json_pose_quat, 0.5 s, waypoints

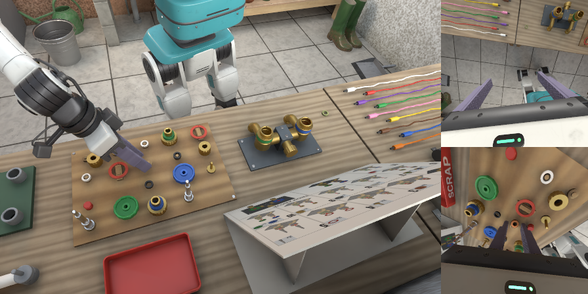R 414 -408 880, 17 37 -91, -98 -3 -20, 35. L 341 228 1179, 0 0 -100, 0 -100 0, 128. Base. Camera 771 -459 1429, -43 36 -83, 57 82 6
{"right": {"position": [0.414, -0.408, 0.880], "rotation": [0.199, -0.714, 0.669, 0.064], "gripper": 0.035}, "left": {"position": [0.341, 0.228, 1.179], "rotation": [0.000, 1.000, 0.000, 0.000], "gripper": 0.128}, "base": [0.000, 0.000, 0.000]}

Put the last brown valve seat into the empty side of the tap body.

{"right": {"gripper": 0.000}}
